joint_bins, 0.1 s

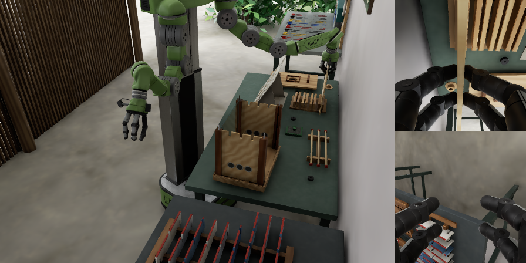R joints 62 -11 73 70 140 119 -40, 330 -664 354, 27 -51 -82, -39 72 -57, 46, tips 18 -31 147, 18 31 147, -18 31 147, -18 -31 147. L joints 40 51 4 54 114 128 113, 497 651 246, -15 30 -94, -91 -41 1, 0, tips 18 8 146, 18 -8 146, -18 -8 147, -18 8 146. Torso joints 733. Base. Camera 1314 -1287 1085, -60 59 -54, 72 69 -4

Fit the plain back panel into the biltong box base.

128 128 128 128 128 128 128 93 128 128 128 128 128 128 128 128 128 128 128 128 128 127 130 130 125 132 124 0 128 128 128 128 128 128 128 128 129 128 128 129 128 128 128 128
